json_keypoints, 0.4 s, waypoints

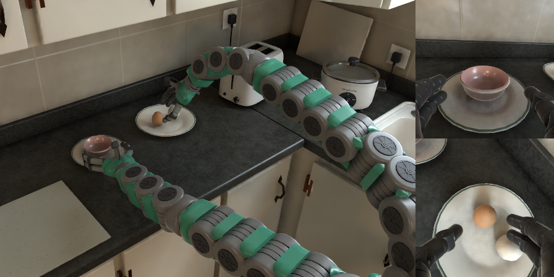R 887 -578 76, 60 4 -80, 45 -84 29, 58, tips 0 -38 146, 12 37 147, -12 37 147. L 955 -314 52, 83 -53 -18, -53 -85 0, 105, tips 0 63 146, 12 -59 146, -12 -59 146. Camera 280 512 837, 31 -76 -57, -91 -41 5
{"right": {"points": [815.2, -583.6, 172.7, 869.1, -545.4, 65.1, 904.4, -611.4, 87.8], "thumb": [0.0, -38.5, 145.8], "index": [11.5, 36.9, 146.9], "middle": [-11.5, 36.9, 146.9]}, "left": {"points": [854.8, -251.0, 73.0, 921.4, -366.8, 51.5, 988.0, -261.2, 51.5], "thumb": [0.0, 62.7, 145.8], "index": [11.5, -59.3, 146.4], "middle": [-11.5, -59.3, 146.4]}}

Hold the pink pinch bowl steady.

{"right": {"points": [831.2, -582.5, 151.6, 887.5, -546.8, 45.4, 919.3, -608.9, 66.3], "thumb": [0.0, -34.6, 145.6], "index": [11.5, 34.8, 146.9], "middle": [-11.5, 34.9, 146.9]}, "left": {"points": [881.2, -267.4, 60.2, 950.6, -378.0, 38.6, 1010.7, -284.0, 38.7], "thumb": [0.0, 58.0, 144.8], "index": [11.5, -50.2, 146.4], "middle": [-11.5, -50.2, 146.4]}}
